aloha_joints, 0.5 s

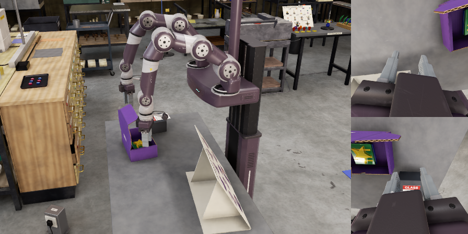R joints 13 40 31 88 1 22 -29, 446 -278 204, 0 1 -100, 26 -97 -1, 44. L joints -7 52 11 106 0 11 -20, 429 143 183, 1 0 -100, -46 -89 0, 44. Torso joints 903. Base. Camera 693 1549 1026, -25 -86 -45, -96 28 -1
[-0.123, 0.904, 0.189, 1.853, 0.004, 0.187, -0.356, 0.47, 0.229, 0.697, 0.537, 1.531, 0.015, 0.380, -0.503, 0.47, 0.903, 0.000, 0.000, 0.000]

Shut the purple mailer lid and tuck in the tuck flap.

[-0.150, 1.072, 0.077, 1.540, 0.000, 0.446, -0.317, 0.47, 0.229, 1.005, 0.367, 1.159, 0.004, 0.610, -0.806, 0.47, 0.903, 0.000, 0.000, 0.000]
